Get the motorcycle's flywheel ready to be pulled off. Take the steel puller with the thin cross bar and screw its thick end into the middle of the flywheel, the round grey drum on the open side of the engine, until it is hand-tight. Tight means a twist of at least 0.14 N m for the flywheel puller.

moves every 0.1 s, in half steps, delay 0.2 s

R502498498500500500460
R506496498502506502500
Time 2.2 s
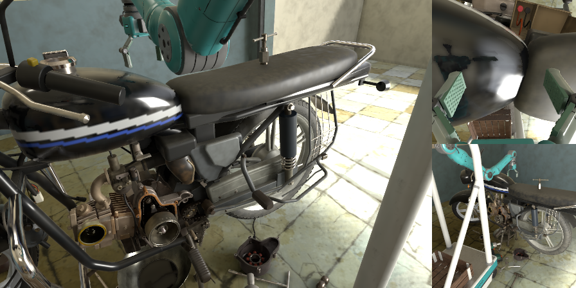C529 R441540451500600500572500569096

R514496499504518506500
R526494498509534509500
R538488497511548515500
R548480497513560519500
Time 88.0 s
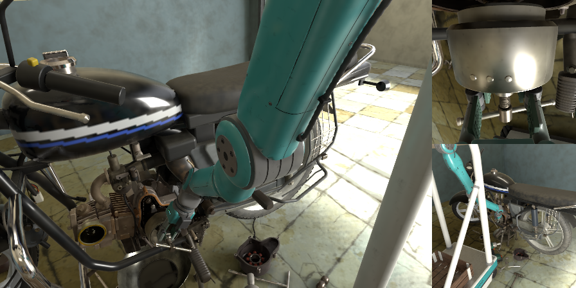C529 R448664395443582494573554542029

R500496500498500502500
hold
R500496500498500502512
hold
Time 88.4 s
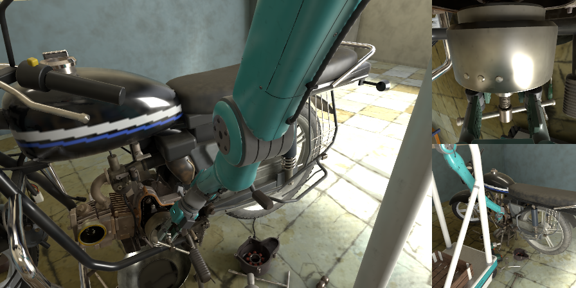C529 R448664395439579491570558541029

R502496500500500500500
R502496500502500496500
R500496500503500492500
R500498498512500477500
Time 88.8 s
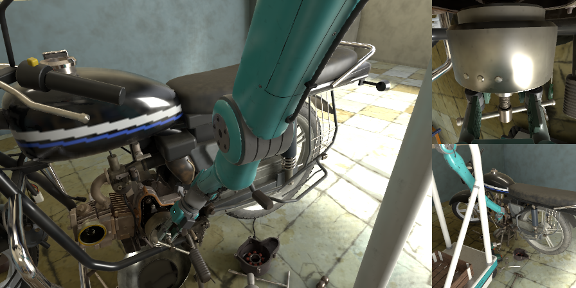C529 R448664395440579492570558541041

R500498498523500458500
R500498496531500450500
R498496500532500446500
R500498500534502445500
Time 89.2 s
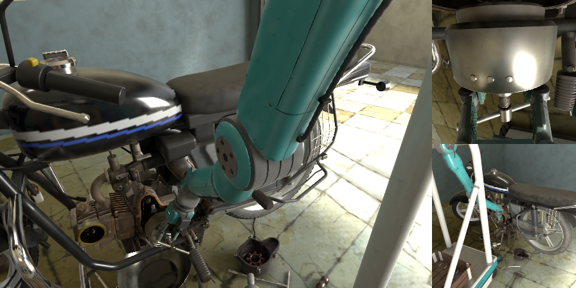C529 R448664395460591502581535547041

R500496500534502443500
R500498498536500439500
R498496500532500446500
R498496500523500460500
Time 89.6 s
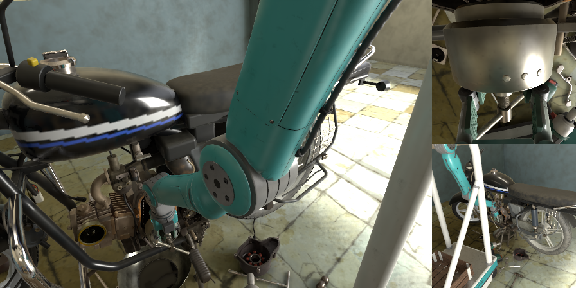C529 R448664395501597526586486549041

R500496500514500475500
hold
R502496498
hold
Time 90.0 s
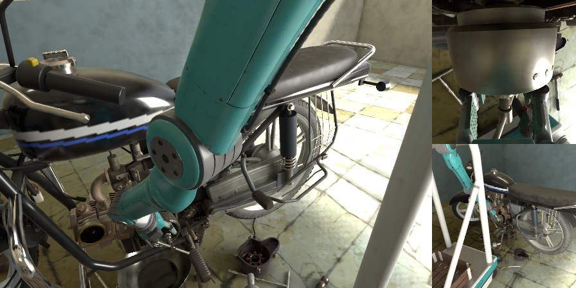C529 R447664395525588541578457545041

hold
R502496500500500500460
hold
R502498498500500502500
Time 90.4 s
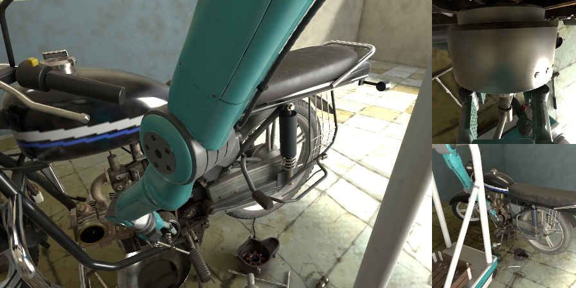C529 R448663395525588541578457545041

R500498498498500504500
R500498500495500510500
R502498500487500521500
R502498500478500536500
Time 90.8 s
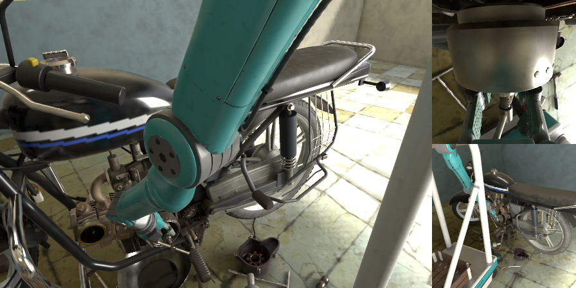C529 R448664395522589539580460546029

R504498500471500550500
R504498500468500556500
R504498500468502556500
R504498500470502554500
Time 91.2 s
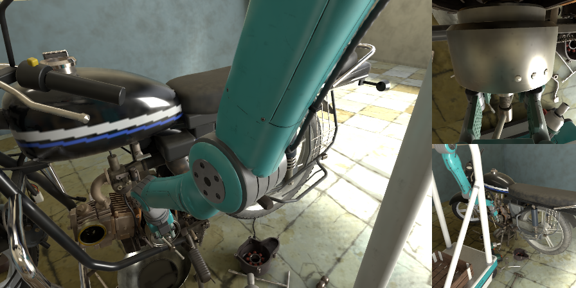C529 R448663395489598519586500550029

R502498500472502552500
R502498500477502542500
R502496500486502525500
R500496500491502515500
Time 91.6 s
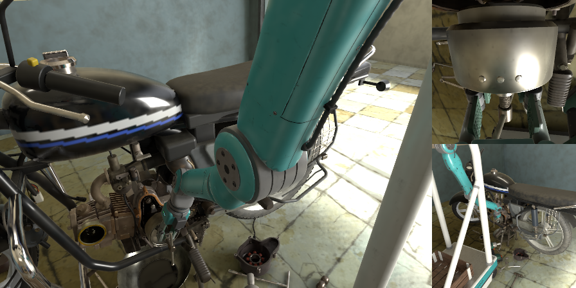C529 R448664395453588499578542546029

R500496500493502513500
R500496500493500515500
R502496500493500515500
R502498500493500513500
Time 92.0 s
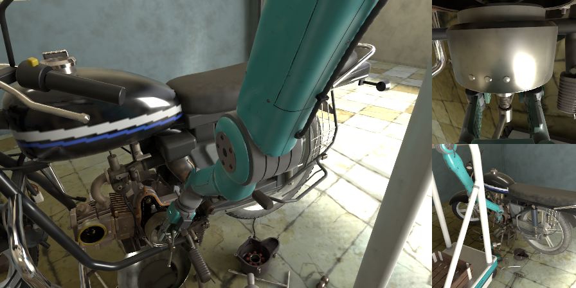C529 R448664395444583494574553543029

R502496500491500515500
hold
R502496500496500504500
hold
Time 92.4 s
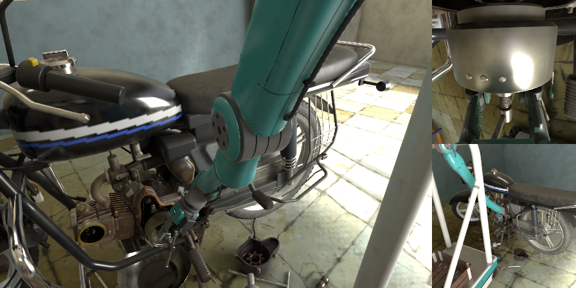C529 R448664395438578490569560540029

hold
R500498500500500500500
hold
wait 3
R502496500500500500516
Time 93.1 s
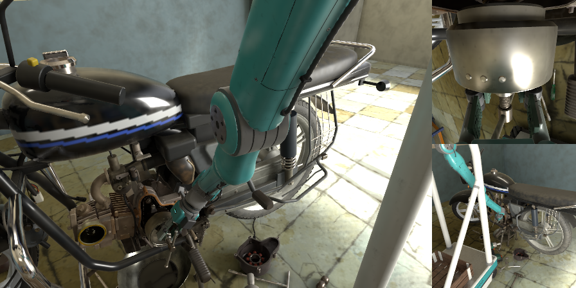C529 R448664395437577490569561540029

R502496500498500502500
hold
hold
hold
hold
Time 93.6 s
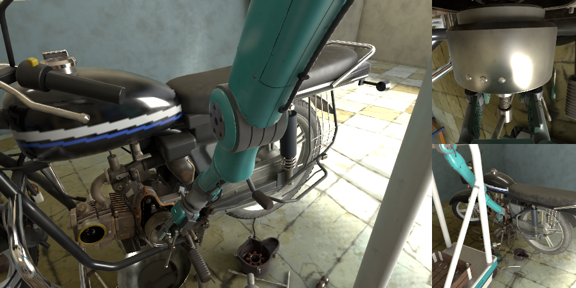C529 R448664395437577490568561540042

hold
hold
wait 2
R504492500
R514480501
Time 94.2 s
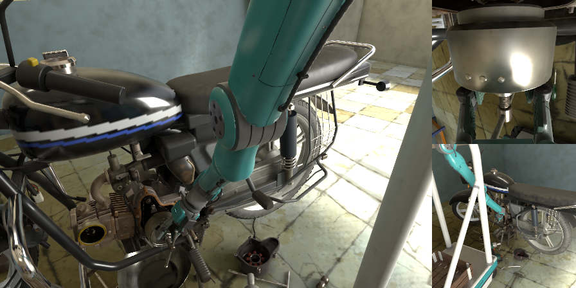C529 R448664395437577490568562539045

R522470502502500500500
R528462502504502500500
R526458502508504497500
R520460499516506493500
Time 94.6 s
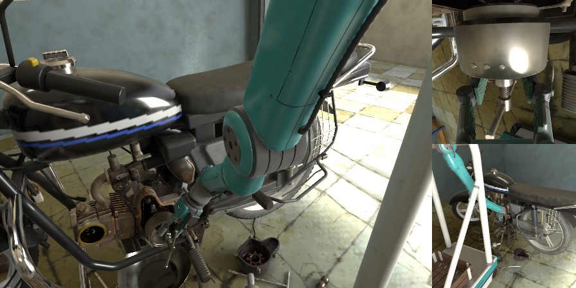C529 R453658396437577491569561540045

R512464495522508492500
R508468493525508490500
R508468493525510490500
R510466493524510492500
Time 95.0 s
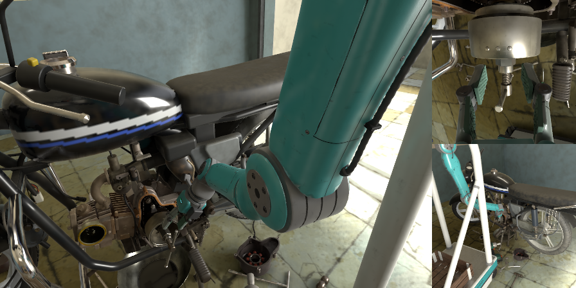C529 R456650396443582506575549544045

R513466489522508494500
R519466481520506497500
R526466474516506499500
R532464468512506503500
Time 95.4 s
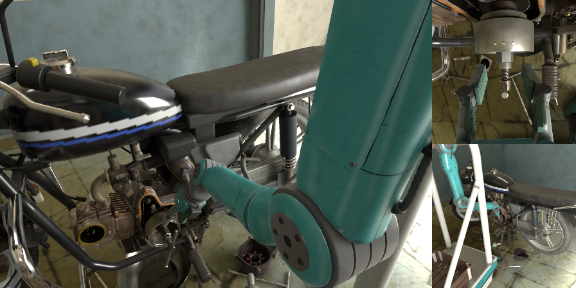C529 R459643393448582523580538547045

R532468468508504505500
R524476474506502504500
R515486485
R508494493
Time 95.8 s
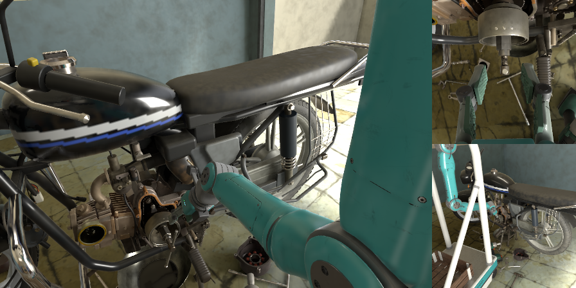C529 R465636387447579530581536547045

R504498498500500502500
hold
R500498498
hold
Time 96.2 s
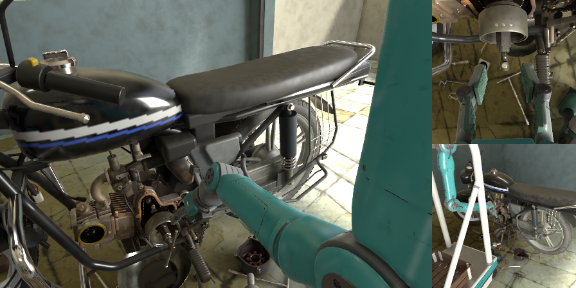C529 R466636386446579531581537547045

hold
R498498498
hold
hold
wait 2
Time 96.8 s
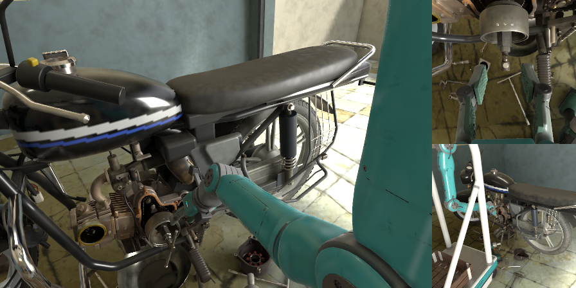C529 R466636385446579531581537547045

hold
hold
hold
hold
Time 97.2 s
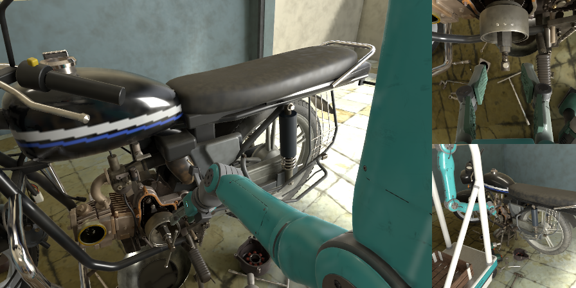C529 R466636385446579530581537547045

hold
hold
hold
hold
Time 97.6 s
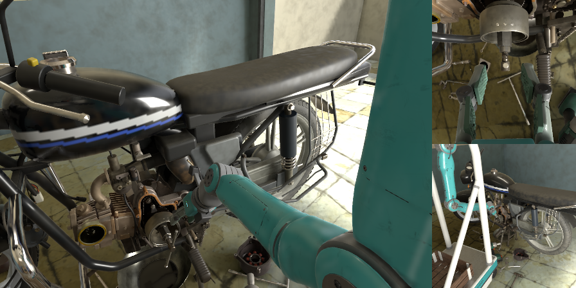C529 R466636385446579530581537547045

done
